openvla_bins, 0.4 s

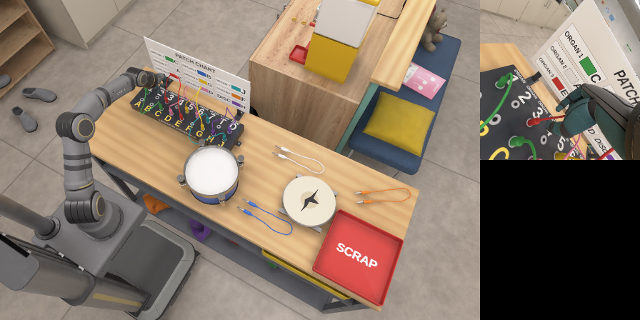R -334 -305 1413, 9 49 87, 41 -81 41, 13, tips 13 21 104, 13 57 105, 5 37 62. Base. Camera 1259, 0 -45 -89

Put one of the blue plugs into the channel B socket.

110 158 97 130 126 129 41 128 128 128 128 128 128 128 128 128 128 128 128
